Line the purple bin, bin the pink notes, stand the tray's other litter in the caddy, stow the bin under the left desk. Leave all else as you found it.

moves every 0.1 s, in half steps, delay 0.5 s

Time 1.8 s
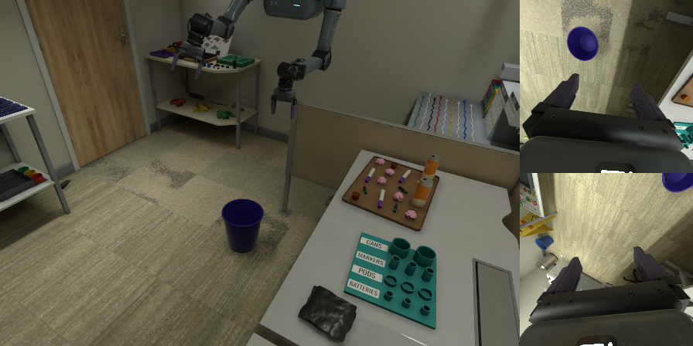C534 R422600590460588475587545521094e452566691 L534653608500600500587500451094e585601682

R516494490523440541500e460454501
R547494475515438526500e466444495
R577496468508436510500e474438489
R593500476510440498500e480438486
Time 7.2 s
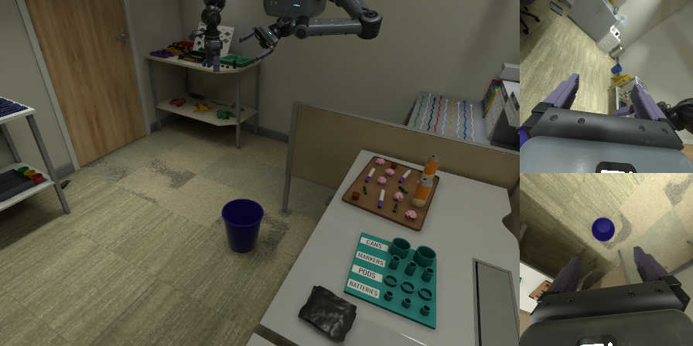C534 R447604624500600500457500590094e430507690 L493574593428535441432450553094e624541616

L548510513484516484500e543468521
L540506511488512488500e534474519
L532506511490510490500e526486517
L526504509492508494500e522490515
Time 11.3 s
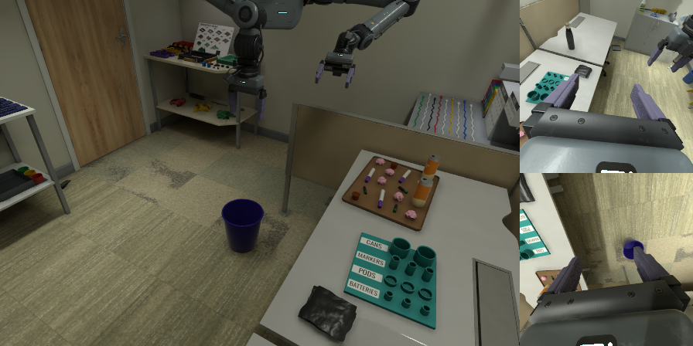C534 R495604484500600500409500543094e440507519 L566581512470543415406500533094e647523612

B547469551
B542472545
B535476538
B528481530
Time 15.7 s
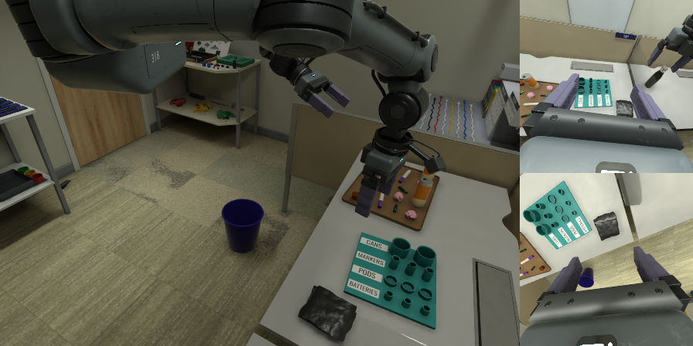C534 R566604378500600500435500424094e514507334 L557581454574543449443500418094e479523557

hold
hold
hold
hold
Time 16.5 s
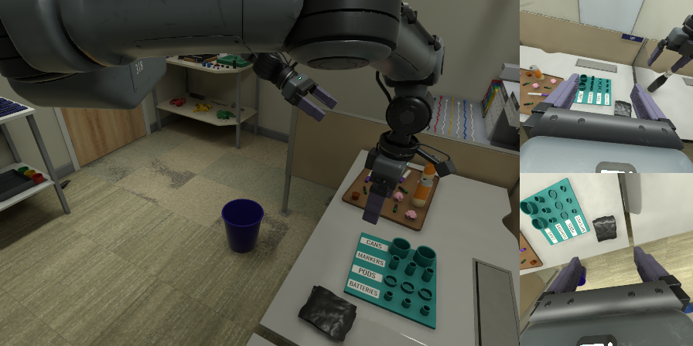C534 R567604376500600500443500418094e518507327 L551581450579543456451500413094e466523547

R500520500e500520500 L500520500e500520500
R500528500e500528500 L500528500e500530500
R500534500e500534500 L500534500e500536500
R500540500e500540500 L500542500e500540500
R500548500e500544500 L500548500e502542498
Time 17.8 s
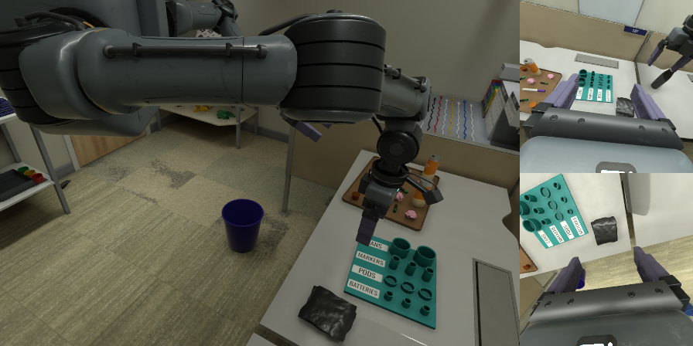C534 R567621375500600500443500418094e518525327 L551598450579543456451500413094e467540547

R500544500e500544500 L500544500e500544500
R500540500e500542500 L500540500e500542500
R500542500e500542500 L500542500e500542500
R500544500e500544500 L500544500e500544500
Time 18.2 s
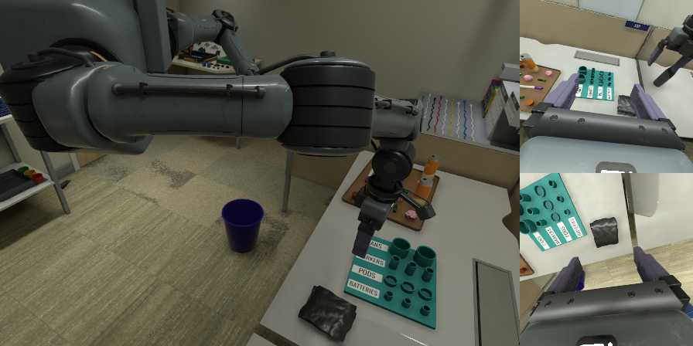C534 R567631375500600500443500418094e518534327 L551608450579543456451500413094e467550547

R500546500e500546500 L500546500e500546500
R500544500e500544500 L500544500e500546500
R500544500e500544500 L500544500e500544500
R500542500e500544500 L500542500e500544500
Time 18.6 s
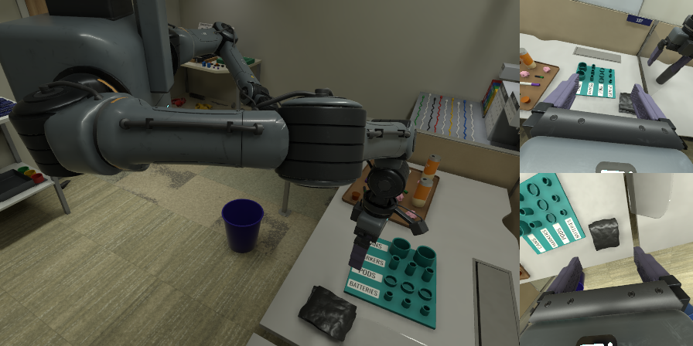C534 R567640375500600500443500418094e518544327 L551617450579543456451500413094e467559547

R500542500e500542500 L500542500e500544500
R500544500e500544500 L500544500e500544500
R500546500e500546500 L500546500e500544500
R500544500e500544500 L500544500e500544500
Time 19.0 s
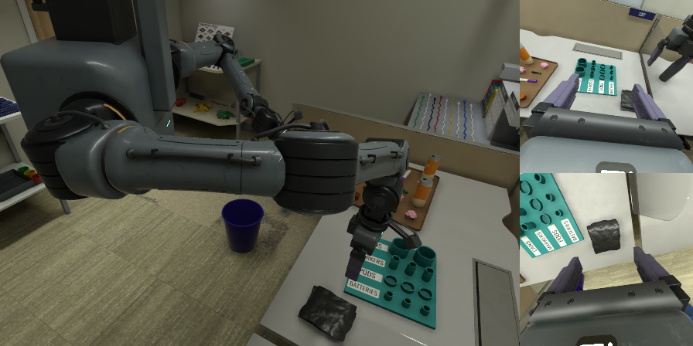C534 R567650375500600500443500418094e518554327 L551627450579543456451500413094e467569547

R500540500e500542500 L500540500e498542500
R500536500e500536500 L500536500e498536500
R500532500e500532500 L500532500e500532500
R500534500e500534500 L500534500e500534500
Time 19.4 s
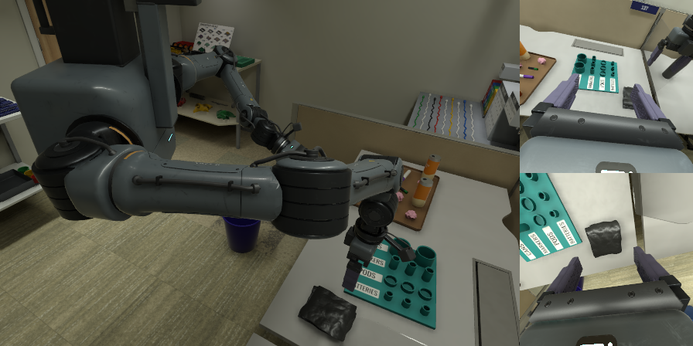C534 R567660375500600500443500418094e518563327 L551637450579543456451500413094e467579547

R500534500e500534500 L500534500e500534500
R500532500e500532500 L500534500e500532500
R500526500e500528500 L500528500e500528502
R500520500e498526498 L500520500e496526502
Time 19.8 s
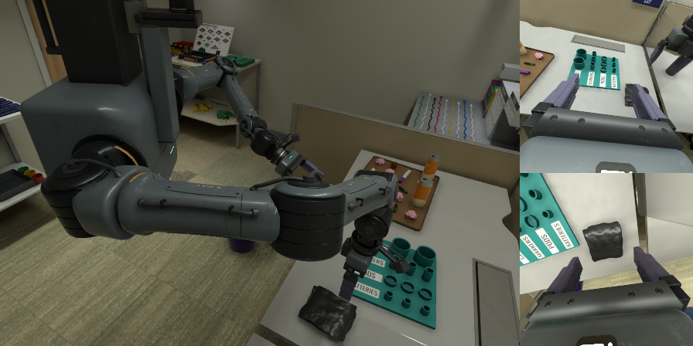C534 R567668375500600500443500418094e518572327 L551645450579543456451500413094e467587547

R500512500 L500510500e496518502
L500504500
hold
hold
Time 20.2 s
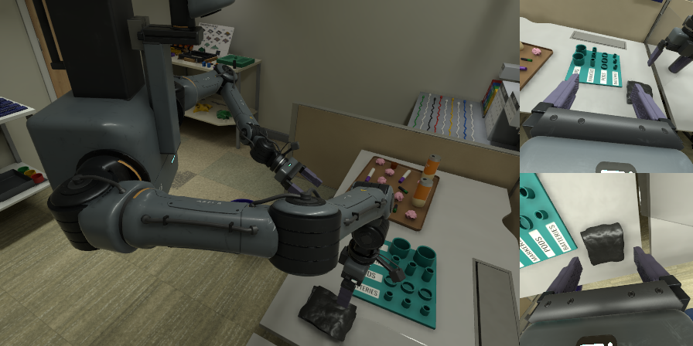C534 R567675375500600500443500418094e518579327 L551653450579543456451500413094e467594547

hold
hold
R506538504500498500460
R510576508500498500460 L500500500
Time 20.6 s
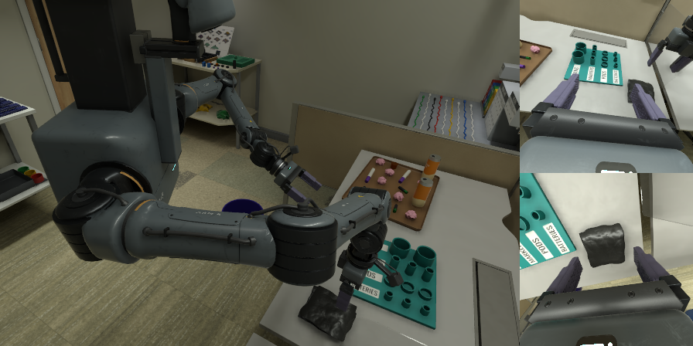C534 R567677375500600500443500418094e518581327 L551654450579543456451500413094e466597547

R510594510500498500460
R512592508
R512590506500496498500
R510586506500496498464
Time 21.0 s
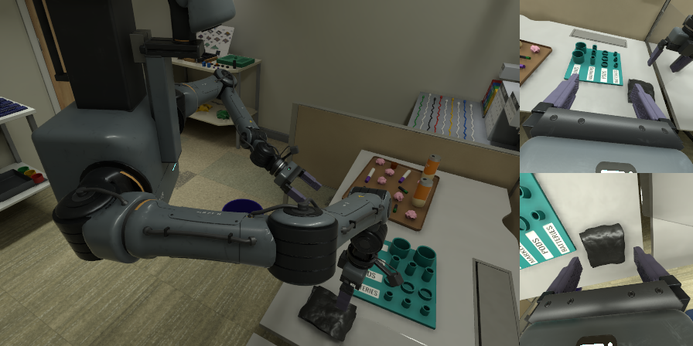C534 R567680375500600500443500418094e519582328 L551655450579543456451500413094e466597547

R506568504
R502548502
R502538500
R502534500500500500500
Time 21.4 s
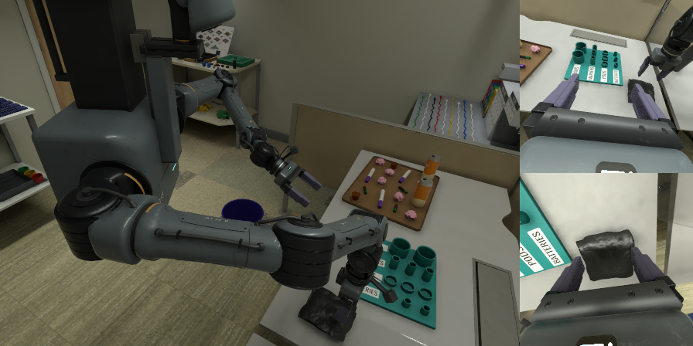C534 R570701377500600500445500416071e520596335 L551655450579543456451500413094e466597547

R500522500
R498514500500500500490
R494514500500500500490
R494514500500500500490
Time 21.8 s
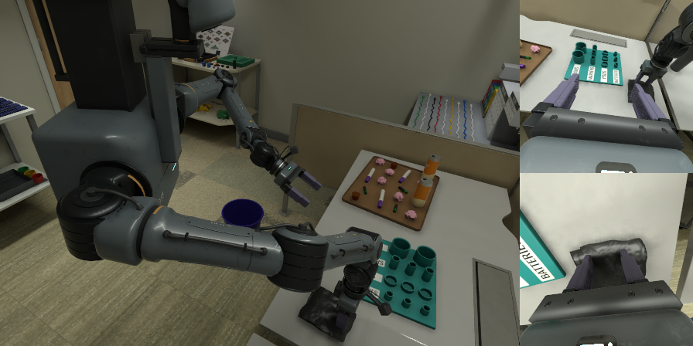C534 R571713378500600500446500416050e520604340 L551655450579543456451500413094e466597547

hold
R494514500500500500490
R494514500500500500490
R494514500500500500490
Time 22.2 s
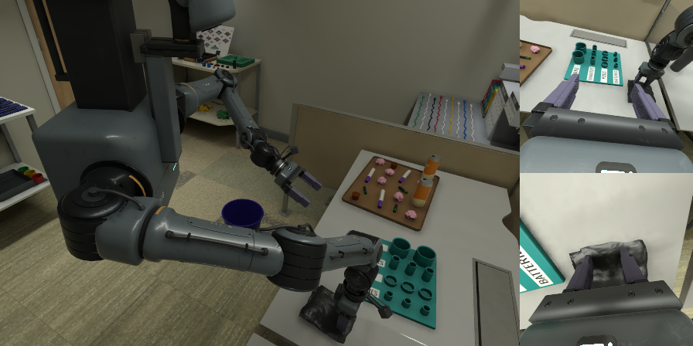C534 R571714378500600500446500416050e520605341 L551655450579543456451500413094e466597547

hold
R494514500500500500490
R494514500500500500490
R494514500500500500490
R492514500500500500490
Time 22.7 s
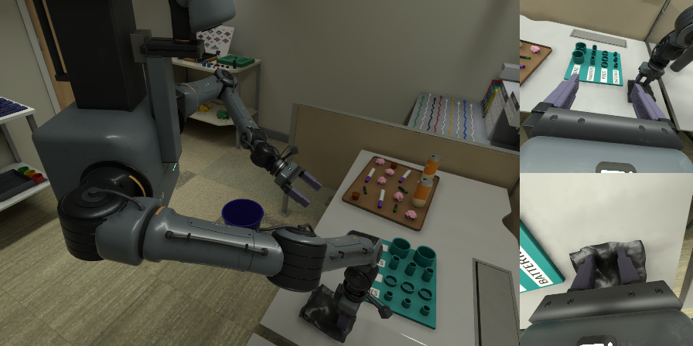C534 R571714378500600500446500416034e520605341 L551655450579543456451500413094e466597547

R492514500500500500491
R492514500500500500492
R494508500500500500494
R508474492498500500494
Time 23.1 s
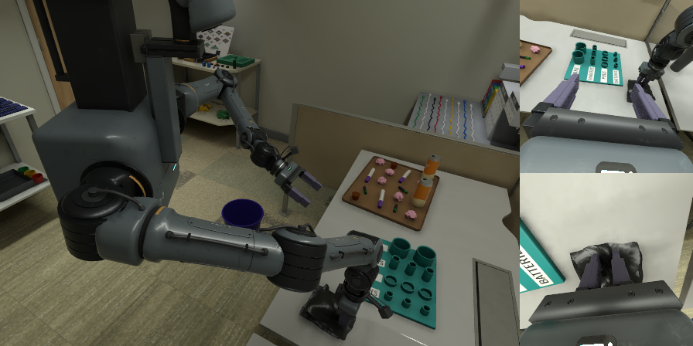C534 R572714378500600500446500416017e520605341 L551655450579543456451500413094e466597547

R522436481498500500495e506454492
R535412475e508442490
R539406475e504442492
R535406477
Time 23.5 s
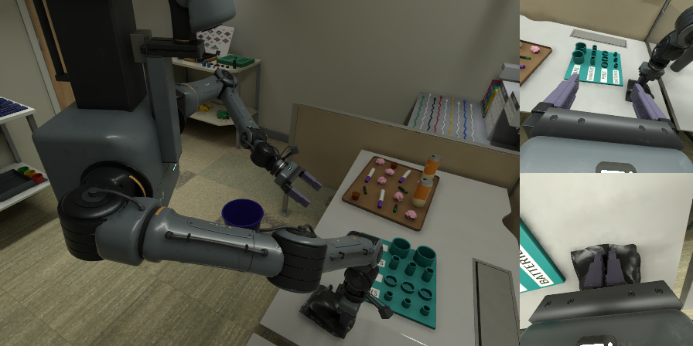C534 R572714378500600501446501416009e520605341 L551655450579543456451500413094e466597547

R530408481
R516414496500500500490
R490430516
R457468543
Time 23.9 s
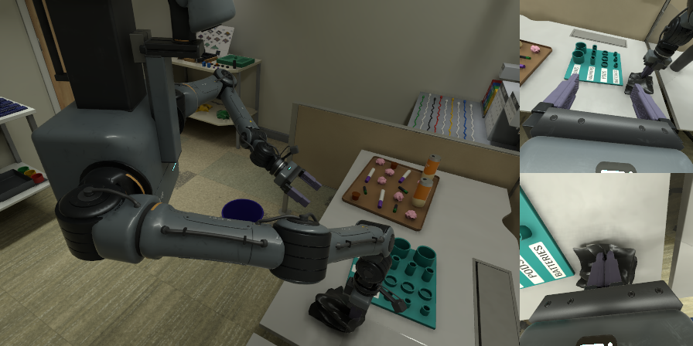C534 R578697373501600500446500416005e521594339 L551655450579543456451500413094e466597547

R435506560
R430532564
R433546562
R437556560
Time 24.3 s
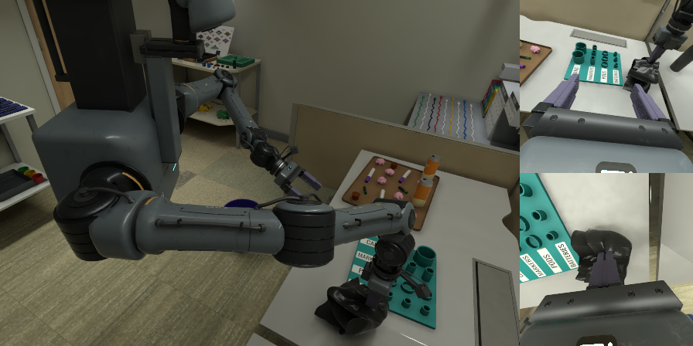C534 R581679372501600500446500416002e520584337 L551654450579542456451500413094e466597547

R439560555
R443568547e505536524
R445574543
R449578539
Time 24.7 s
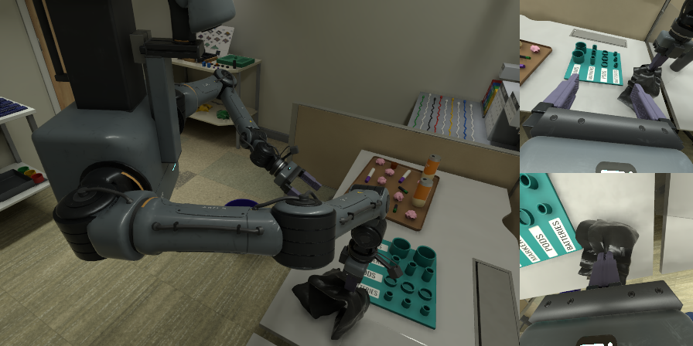C534 R566684386500600500446500416002e520585336 L551655450579543456451500413094e466597547

R453574537502500500533
R471546523
hold
hold
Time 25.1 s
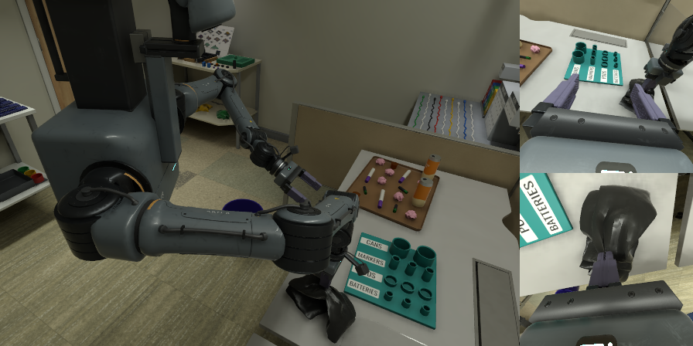C534 R554699397500600500446500416002e521594341 L551655450579543456451500413094e466596547

hold
hold
hold
R500500500
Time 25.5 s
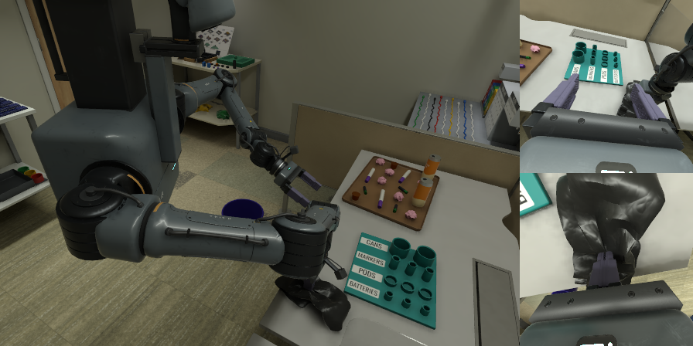C534 R547709402500600500446500416002e520601345 L551655450579543456451500413094e466597547

R500492500500500500519
R504456498
R510418494
R516400488
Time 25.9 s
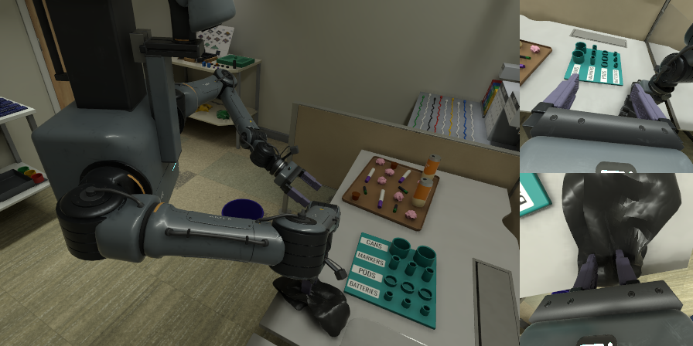C534 R547709402500600500446500416035e520601345 L551655450579543456451500413094e466597547

R520406480498500500526e499434478
R535426463
R553448443
R564464428
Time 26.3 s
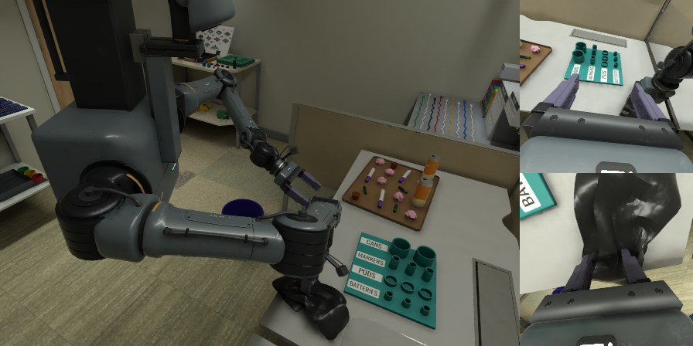C534 R548699401500600501446501416054e521595342 L551655450579543456451500413094e466597547

R564472428
R551482445
R535488463
R521492477
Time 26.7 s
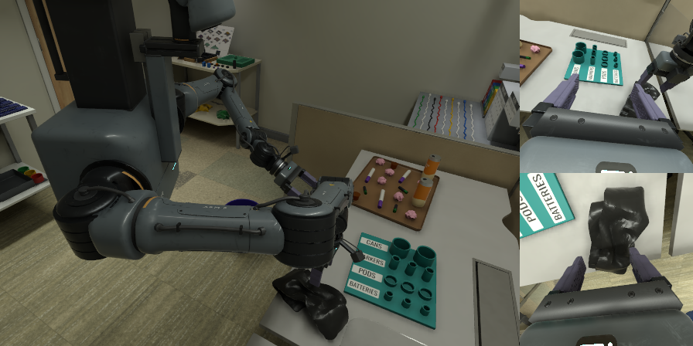C534 R556683393501600500446500416080e520584336 L551655450579543456451500413094e466597547

R510496488
R504500496
hold
hold
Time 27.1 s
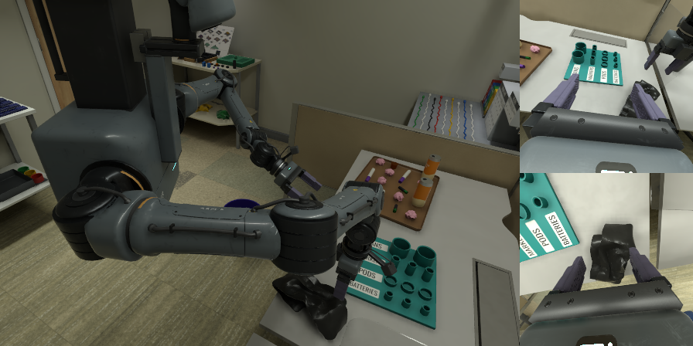C534 R567678381500600500446500416080e519581332 L551655450579543456451500413094e466597547

hold
R500538494500514500470
R502576488500528502500
R500594488500534502500
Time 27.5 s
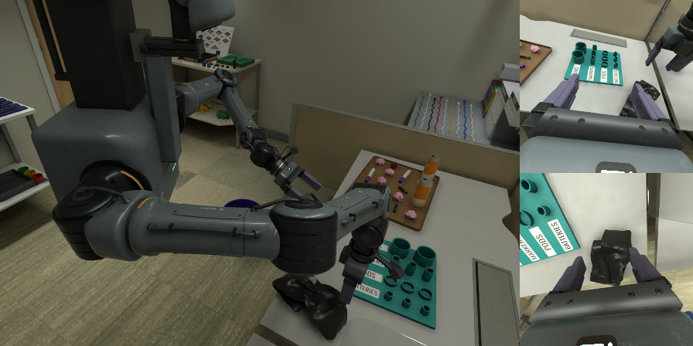C534 R569677379500600500446500416080e519581331 L551655450579543456451500413094e466596547

R502590490502532500500
R502578492500522498500
R502564494500512498500
R502554500
R500550500500502500500
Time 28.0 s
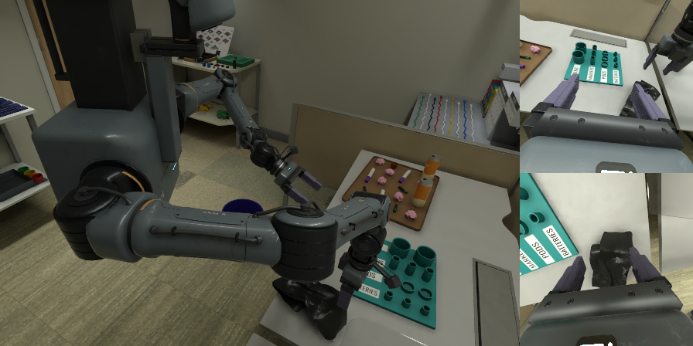C534 R569688377499600500435499424067e520590332 L551655450579543456451500413094e466597547

R500548500
R498546500
R500528500
hold
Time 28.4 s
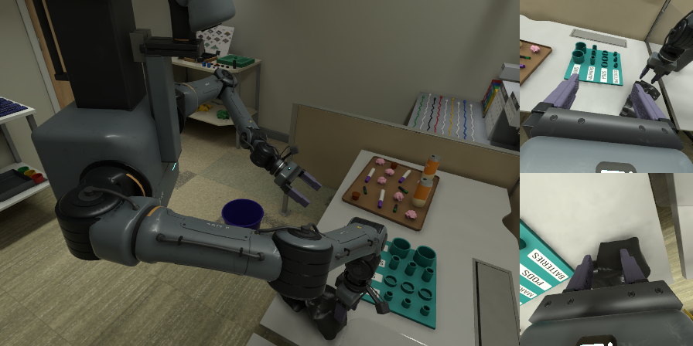C534 R569704376500600500425500434050e520601334 L551655450579543456451500413094e466596547

hold
R500502500500500500460
R498502500500500500460
R498500500500500500460
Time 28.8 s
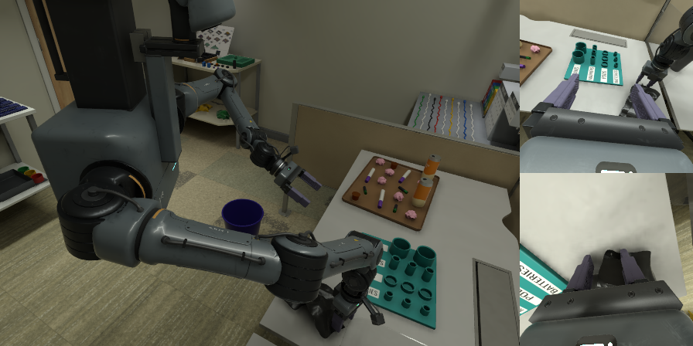C534 R569715376499600500424500435050e519607337 L551655450579543456451500413094e466596547

hold
R500500500500500500466
hold
hold
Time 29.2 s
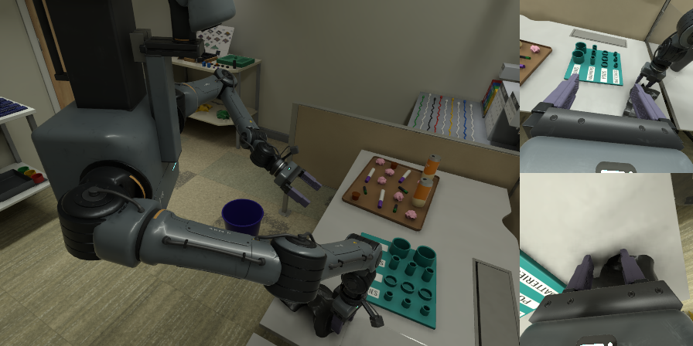C534 R569715376500600500424500435049e519607338 L551655450579543456451500413094e466596547

hold
hold
hold
hold
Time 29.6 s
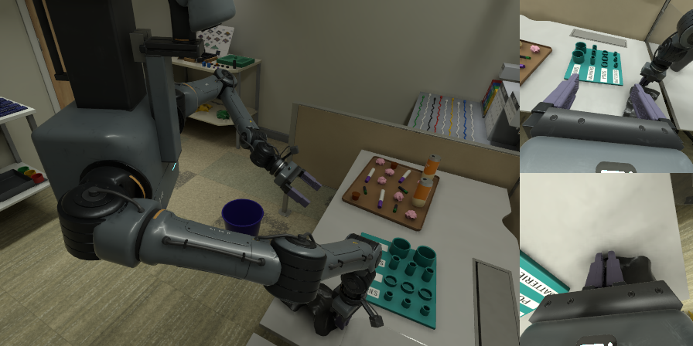C534 R569715376500600500424500435010e519607337 L551655450579543456451500413094e466597547

hold
R500496502e500490500
R496468504e502470488
R490438506
R488426504
R486426506
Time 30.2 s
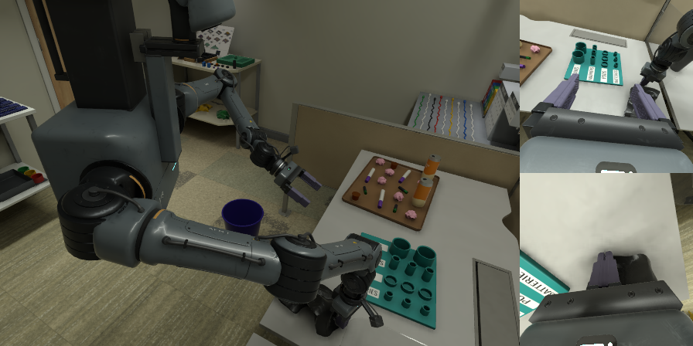C534 R569715376500600500424500435002e519607337 L551655450579543456451500413094e466596547

R486426506
R488424508
R488426506
R488428506
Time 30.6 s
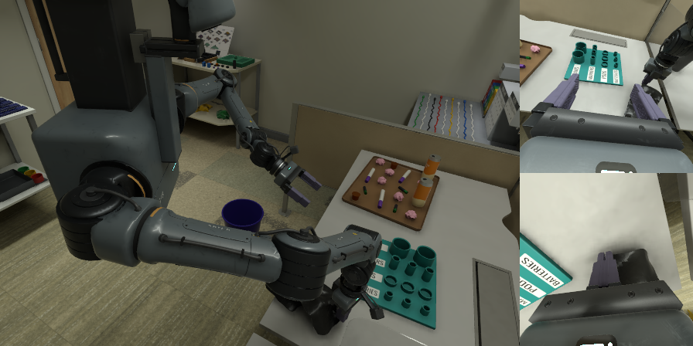C534 R567704377500600500424500435002e520599333 L551655450579543456451500413094e466597547

R490444504
R492460504e496470492
R494478502
R498488502
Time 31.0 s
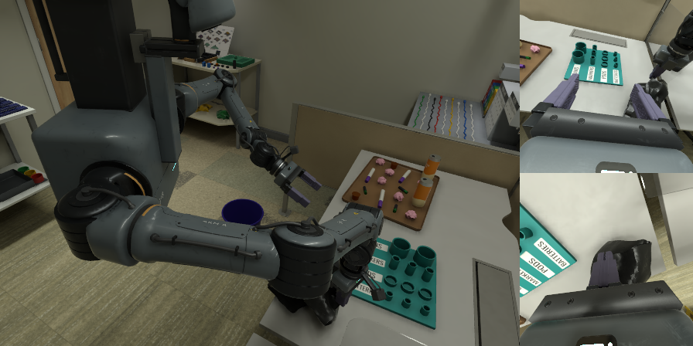C534 R564687379500600500424500435002e519589328 L551655450579543456451500413094e466597547

hold
hold
hold
hold
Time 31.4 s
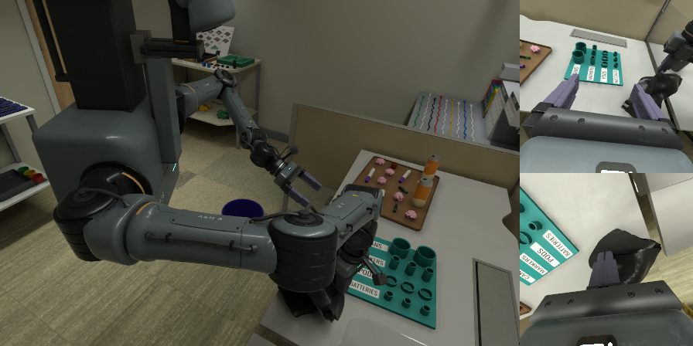C534 R562678379500600500424500435002e518583327 L551655450579543456451500413094e466597547

hold
hold
hold
hold
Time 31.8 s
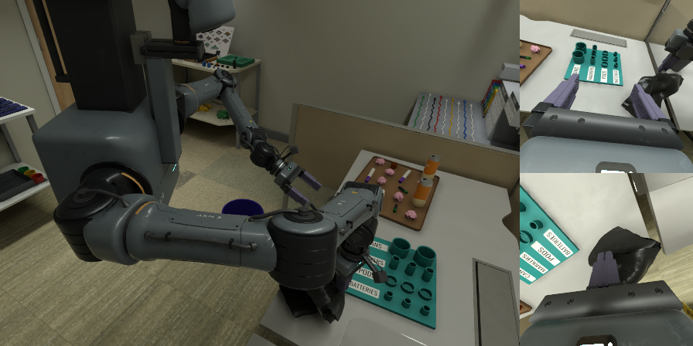C534 R562677380499600500424500435002e518583327 L551655450579543456451500413094e466597547

hold
hold
hold
hold
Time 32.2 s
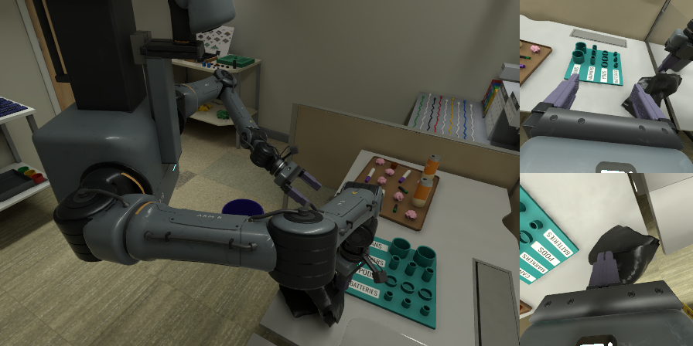C534 R562677380499600500424500435002e518583327 L551655450579543456451500413094e466597547

hold
hold
hold
hold
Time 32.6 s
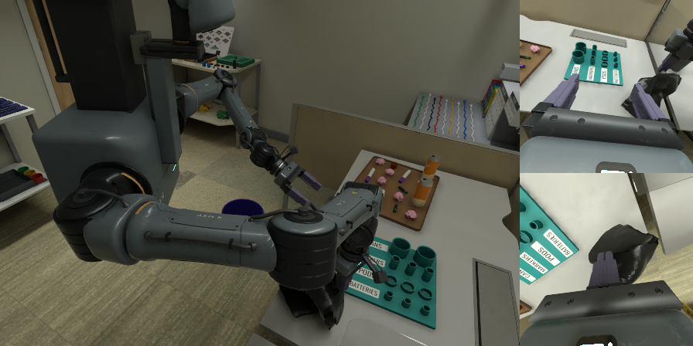C534 R562677380499600500424500435002e518583327 L551655450579543456451500413094e466597547

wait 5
R494472500492496490500e496462502 L504484492498512498476
R488446502484492482500e492430512 L506468484496522498500
R486436504479490478500e491422526 L508460482496526498500
R486438502480492480500e487426530 L506462482496526498500
R486434502480492480500e481422534 L506462482496526498500
R486436502480492480500e479426539 L506462482496528498500
R486436502482492480500e473424541 L506460482496528498500
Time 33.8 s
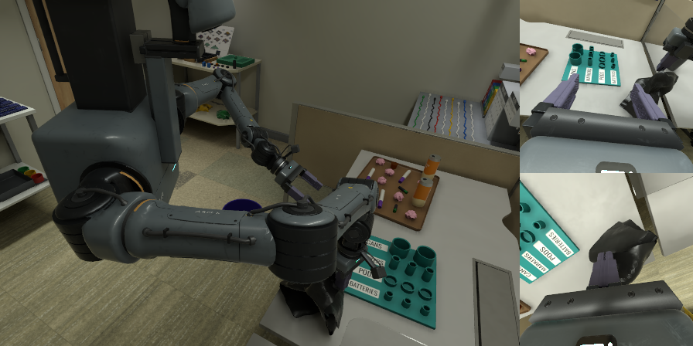C534 R561671380507600494426501432002e518575328 L551651448576541449444499417094e465595548

R488434500484492480500e469426539 L506462484496526498500
R488434500484492482500e463426541 L504462482496526498500
R488434498484494482500e461434541 L504462482496526498500
R488434500484494482500e459440535 L506462482498526498500
